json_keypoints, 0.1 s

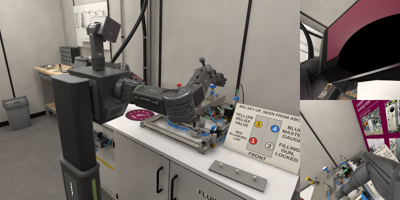R 456 -409 403, 67 60 -43, 67 -74 0, 81, tips 13 -10 103, 18 89 104, 3 90 105, -11 90 102, -24 88 86. L 588 330 253, 26 38 -89, -90 -25 -37, 14, tips 10 -13 102, 18 -41 105, 3 -39 105, -11 -48 101, -24 -53 90. Base. Camera -543 -817 650, 73 60 -33, 64 -77 0
{"right": {"points": [374.9, -481.9, 454.3, 422.0, -372.0, 403.1, 489.3, -446.7, 403.3], "thumb": [12.6, -10.4, 103.3], "index": [17.7, 89.0, 104.2], "middle": [3.3, 89.7, 105.3], "ring": [-10.5, 90.0, 102.1], "little": [-23.6, 87.9, 85.7]}, "left": {"points": [557.0, 283.8, 359.5, 572.5, 325.3, 246.6, 603.3, 333.8, 259.2], "thumb": [9.7, -12.9, 102.4], "index": [18.0, -41.2, 104.9], "middle": [3.2, -38.5, 105.1], "ring": [-10.8, -48.4, 101.5], "little": [-24.2, -52.7, 90.4]}, "base": [0.0, 0.0, 0.000]}

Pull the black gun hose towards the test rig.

{"right": {"points": [373.4, -482.5, 454.6, 420.6, -372.6, 403.4, 487.9, -447.3, 403.7], "thumb": [12.5, -10.3, 103.3], "index": [17.8, 89.0, 104.3], "middle": [3.3, 89.6, 105.3], "ring": [-10.6, 89.9, 102.2], "little": [-23.7, 87.8, 85.8]}, "left": {"points": [556.2, 282.4, 365.9, 577.3, 325.1, 255.3, 595.1, 330.4, 262.6], "thumb": [18.2, -61.8, 81.1], "index": [13.1, -13.5, 87.9], "middle": [4.9, -25.0, 95.8], "ring": [-10.1, -42.3, 99.4], "little": [-23.1, -52.1, 91.4]}, "base": [0.1, -0.1, 0.000]}
